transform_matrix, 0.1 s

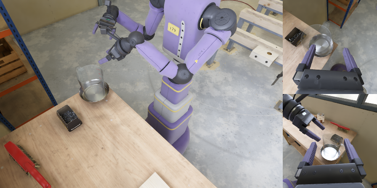R 322 -243 268, 79 61 -7, 60 -76 24, 68. L 383 -147 230, 43 -65 -63, -86 -50 -8, 68. Camera 721 440 784, -44 -46 -78, -74 68 2
right matrix: -0.093 0.602 0.793 0.322 0.236 -0.760 0.605 -0.243 0.967 0.243 -0.071 0.268; gripper: 0.068
left matrix: 0.260 -0.864 0.431 0.383 -0.575 -0.497 -0.650 -0.147 0.776 -0.079 -0.626 0.230; gripper: 0.068

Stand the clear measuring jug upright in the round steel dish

done
